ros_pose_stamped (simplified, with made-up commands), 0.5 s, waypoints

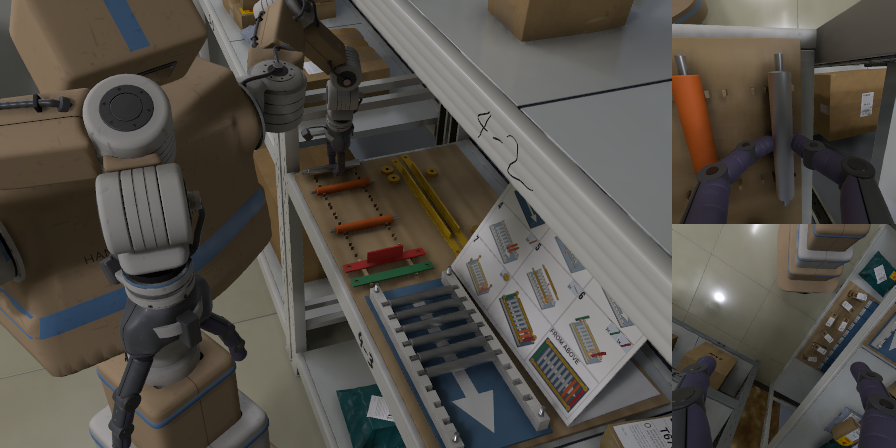R 367 -179 453, 0 0 -100, 0 100 0, 126, tips 0 -74 146, 0 74 147. L -193 660 34, -22 13 -97, -84 48 26, 12, tips 0 14 145, 0 -15 146. Base. Camera 783 -410 1046, -52 57 -64, 74 67 0
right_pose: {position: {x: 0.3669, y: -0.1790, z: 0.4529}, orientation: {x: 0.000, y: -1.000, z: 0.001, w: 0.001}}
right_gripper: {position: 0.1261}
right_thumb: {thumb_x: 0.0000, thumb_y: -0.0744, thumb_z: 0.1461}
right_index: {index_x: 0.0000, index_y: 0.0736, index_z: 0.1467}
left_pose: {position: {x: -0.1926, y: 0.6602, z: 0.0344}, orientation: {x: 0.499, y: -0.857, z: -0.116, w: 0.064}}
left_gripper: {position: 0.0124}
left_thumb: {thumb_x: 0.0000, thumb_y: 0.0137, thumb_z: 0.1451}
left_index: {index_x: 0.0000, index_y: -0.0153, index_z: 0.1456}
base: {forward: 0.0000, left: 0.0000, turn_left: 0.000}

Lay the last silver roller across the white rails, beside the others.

right_pose: {position: {x: 0.3674, y: -0.1795, z: 0.4528}, orientation: {x: 0.000, y: -1.000, z: 0.001, w: 0.000}}
left_pose: {position: {x: -0.1086, y: 0.6162, z: 0.0694}, orientation: {x: 0.498, y: -0.857, z: -0.115, w: 0.064}}
left_gripper: {position: 0.0000}
left_thumb: {thumb_x: 0.0000, thumb_y: -0.0103, thumb_z: 0.1315}
left_index: {index_x: 0.0000, index_y: 0.0207, index_z: 0.1245}
base: {forward: 0.0001, left: 0.0000, turn_left: 0.000}
